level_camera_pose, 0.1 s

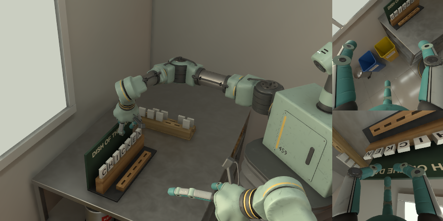R -117 795 1102, -8 93 37, -97 2 -26, 32, tips 0 -24 147, 21 12 147, -21 12 147. L 114 628 558, -58 64 49, 61 -5 79, 142, tips 0 82 147, 71 -41 147, -71 -41 147. Base. Camera 991, 3 54 84, 100 -6 0
R471699526492593537403502474032t500500500i500500500m500500500 L528657390442564549561495579142t500500500i500500500m500500500 B500500500

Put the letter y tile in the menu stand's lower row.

R476698540485593534410502456032
